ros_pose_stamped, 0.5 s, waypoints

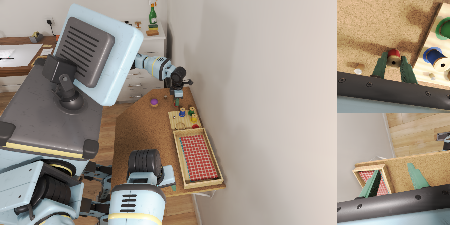R 402 -229 172, 24 0 -97, -97 0 -24, 60. L 561 351 33, 0 2 -100, 0 -100 -2, 28. Base. Camera 367 -470 812, 12 68 -72, 99 -15 2
right_pose: {position: {x: 0.4024, y: -0.2286, z: 0.1724}, orientation: {x: -0.701, y: 0.703, z: -0.087, w: 0.087}}
right_gripper: {position: 0.0596}
left_pose: {position: {x: 0.5608, y: 0.3508, z: 0.0332}, orientation: {x: -1.000, y: 0.000, z: 0.000, w: 0.009}}
left_gripper: {position: 0.0281}
base: {forward: 0.0000, left: 0.0000, turn_left: 0.000}

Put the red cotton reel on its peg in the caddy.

right_pose: {position: {x: 0.4034, y: -0.2282, z: 0.1729}, orientation: {x: -0.701, y: 0.703, z: -0.081, w: 0.086}}
left_pose: {position: {x: 0.5661, y: 0.3375, z: 0.0884}, orientation: {x: -1.000, y: 0.003, z: -0.001, w: 0.004}}
left_gripper: {position: 0.0181}
base: {forward: -0.0002, left: 0.0002, turn_left: 0.000}
